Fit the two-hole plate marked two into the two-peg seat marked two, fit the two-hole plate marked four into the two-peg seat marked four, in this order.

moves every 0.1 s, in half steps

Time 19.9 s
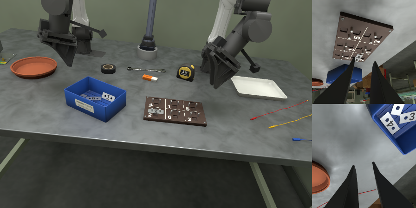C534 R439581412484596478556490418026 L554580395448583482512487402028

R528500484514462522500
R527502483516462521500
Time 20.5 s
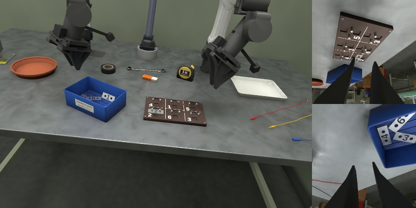C534 R445581408474595483578510438026 L554580395448583482513487402028

R524504485514468517500
R519508488512474516500
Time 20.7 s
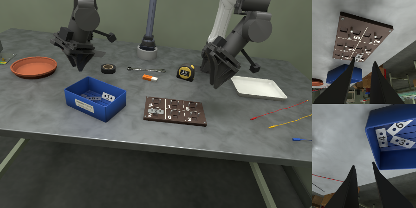C534 R447582406470594484584518448026 L554580395448583482513487402028

R515514490513478513500
R507518493513488509500
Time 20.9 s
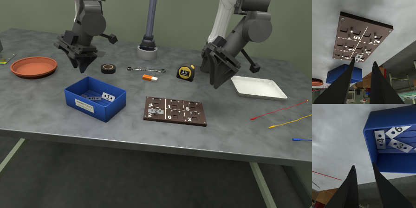C534 R449583405468594486586522454026 L554580395448583482513487402028

R500520496512494504500
R499516498
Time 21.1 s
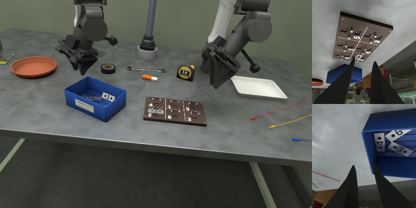C534 R448585405467594488586525455026 L554580395448583482513487402028

hold
hold
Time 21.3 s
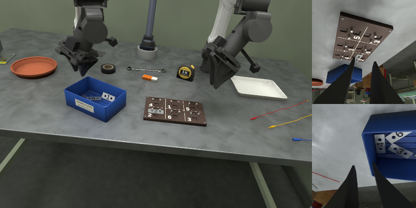C534 R448585405467594489586525456026 L554580395448583482513487402028

hold
R498514482501500497474
R496526464500500493500
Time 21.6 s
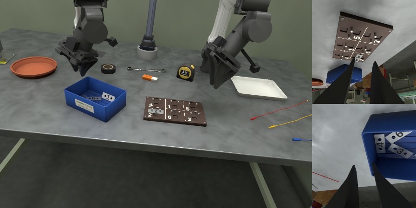C534 R448585404467594489586525456015 L554580395448583482513487402028

R496548460
R493564467503500493500
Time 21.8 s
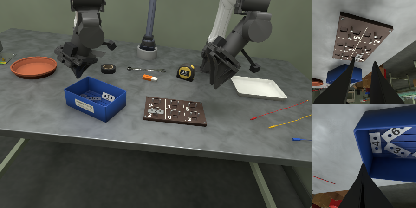C534 R448589401469595489587523456000 L554580395448583482513487402028

R494568480
R496566491
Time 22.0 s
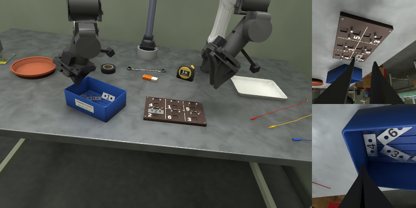C534 R448594399471595489587522456000 L554580395448583482513487402028

R497558499
R497548502
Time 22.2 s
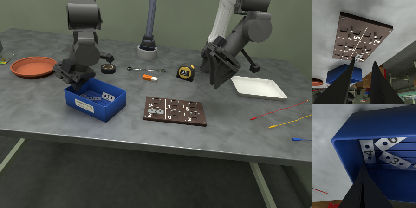C534 R447599398471595489587522456000 L554580395448583482513487402028

R498538504
R498530504
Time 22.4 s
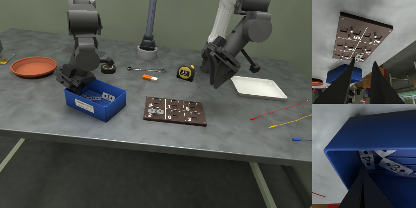C534 R447602398471595489587522456000 L554580395448583482513487402028

R498524501
R501520502
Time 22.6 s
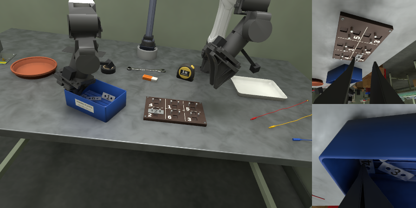C534 R447604398471595489587522456000 L554580395448583482513487402028

R509512499
R517508496502500499500
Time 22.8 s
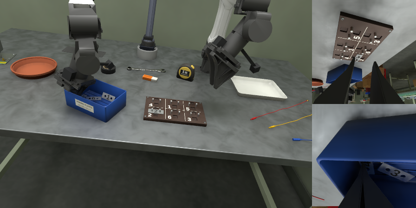C534 R448604398471595489587522456000 L554580395448583482513487402028

R523508492
R527508490
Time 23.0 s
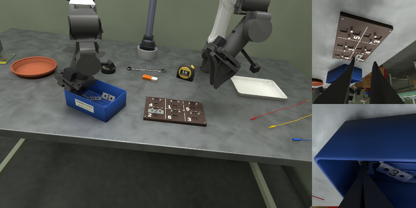C534 R449604398471595490587522456000 L554580395448583482513487402028

R527510487
R526510488
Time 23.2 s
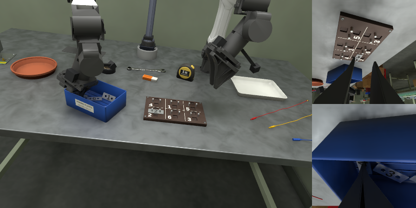C534 R450604397470595490587522456000 L554580395448583482513487402028

R521510489
R513508491
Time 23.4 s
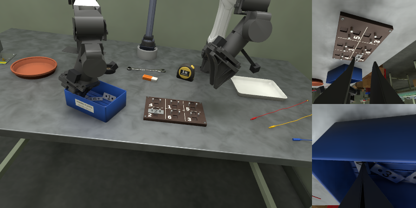C534 R452604397470595490587522457000 L554580395448583482513487402028

R501492494
R491476497496500498500
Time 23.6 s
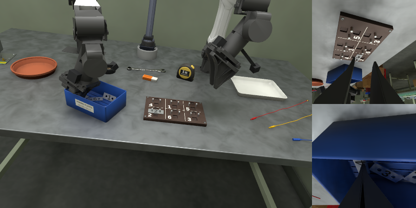C534 R451604396470595490587522456000 L554580395448583482513487402028

R483470504499500503500
R472466508500500507500
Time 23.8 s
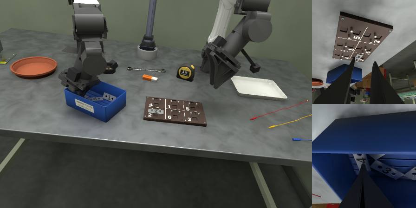C534 R451602396470595489587523457000 L554580395448583482513487402028

R469468511502500511500
R472472508501500509500
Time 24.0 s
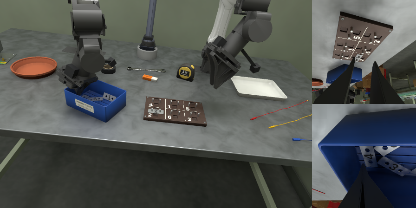C534 R448600397467594490586526457000 L554580395448583482512487402028

R482480505
R489486502
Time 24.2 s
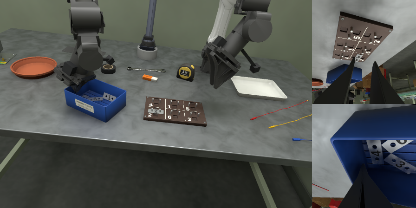C534 R446598398465593491586528457000 L554580395448583482513487402028

hold
hold
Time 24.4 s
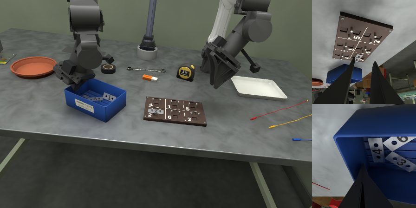C534 R446598398466593491586527457000 L554580395448583482513487402028

R502508503501496502500
R508522505502492503500
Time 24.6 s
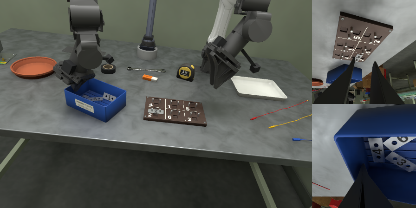C534 R447598398466593491586528458000 L554580395448583482513487402028

R505530504502490503500
R503534505502490503500
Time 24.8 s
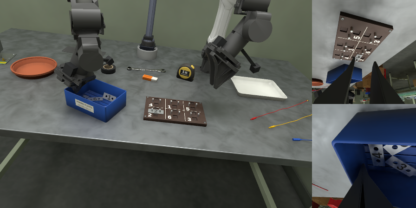C534 R447600399465593490587528460000 L554580395448583482513487402028

R500532504
R499526506
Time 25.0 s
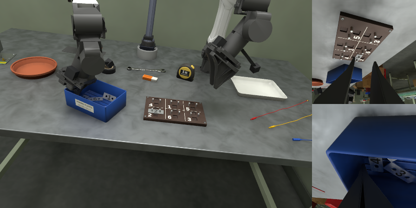C534 R447603399465593490588529462000 L554580395448583482513487402028

R499518503
R501516502
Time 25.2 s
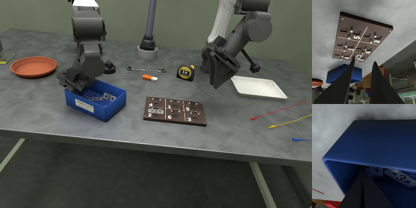C534 R447604399465593490588529462000 L554580395448583482513487402028

R511510498
R518504495503500501500
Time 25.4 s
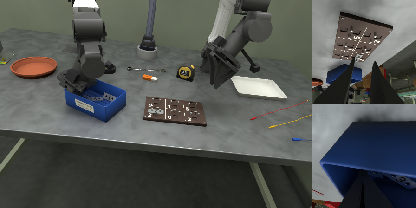C534 R447605399465593490588529462000 L554580395448583482513487402028

R524502489
R524502489
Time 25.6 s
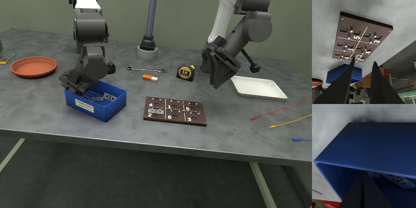C534 R449605399465593491588530462000 L554580395448583482513487402028

R512496492
R501490497499502498500
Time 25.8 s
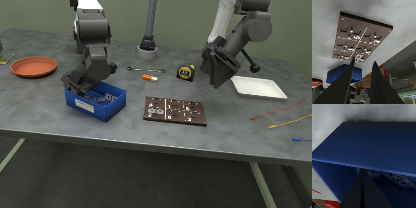C534 R450604398464593491588530462000 L554580395448583482513487402028

R497482499
R498474497497500499500
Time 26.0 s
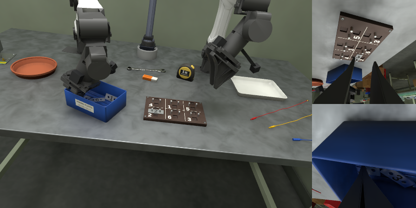C534 R450604398465593491588530462000 L554580395448583482513487402028

R498474497
R498480497496500498500
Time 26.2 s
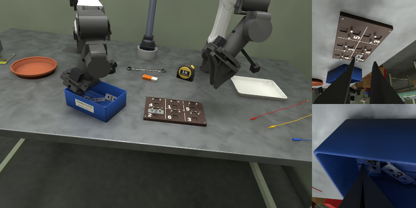C534 R450602398464593491588530462000 L554580395448583482513487402028

hold
hold
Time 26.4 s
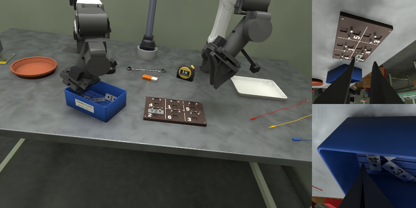C534 R449601398465593490588529462000 L554580395448583482513487402028

R504490500491504489526
R512486500483506480500
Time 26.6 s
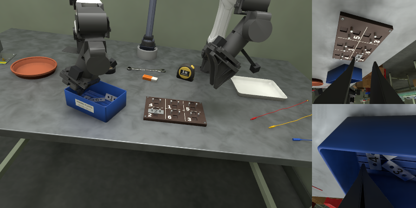C534 R450601398465593490588529462000 L554580395448583482513487402028

R517480501477506475500
R519478500473506472500
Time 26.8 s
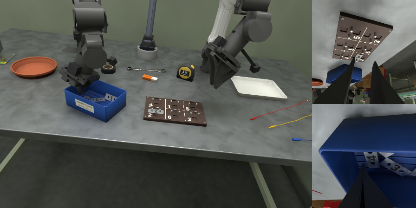C534 R451599398473595484589518458000 L554580395448583482513487402028

R516482499477506475500
R513486501483504480500
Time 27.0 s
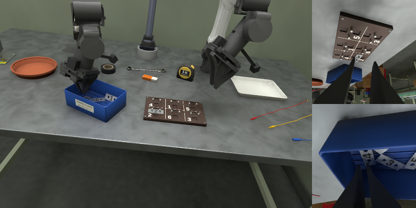C534 R453598397480595477589508455020 L554580395448583482513487402028

R507492500490502488500
hold
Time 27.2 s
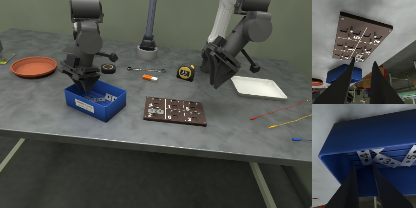C534 R453597398483595474589503455026 L554580395448583482513487402028

hold
hold
hold
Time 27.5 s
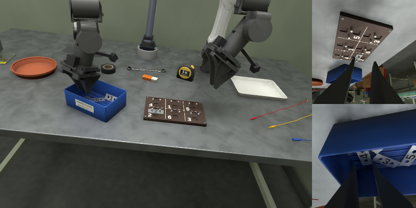C534 R454597398484595473589502455026 L554580395448583482513487402028

R495512496
R491526494500500500500
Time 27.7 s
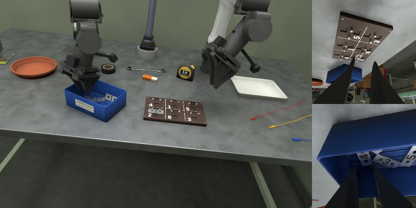C534 R453598397484595473589502454026 L554580395448583482513487402028

R491530497
R493528497502500499500
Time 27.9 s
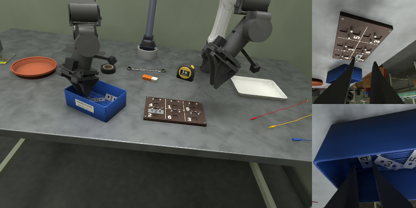C534 R452600397484595473589502455026 L554580395448583482513487402028

R498528501
R498528501
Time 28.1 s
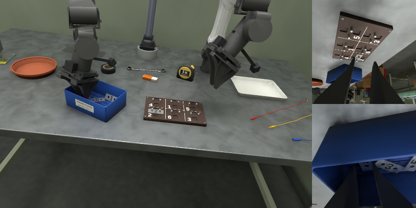C534 R452602397484595473589502454026 L554580395448583482513487402028

R499526503
R499522503
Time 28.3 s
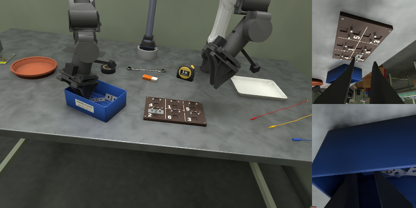C534 R452604397484595473589502454026 L554580395448583482513487402028

R498518501
R501516502
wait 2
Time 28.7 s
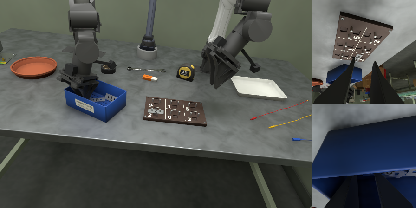C534 R452604397484595473589502455026 L554580395448583482513487402028

R498516501502500499474
hold
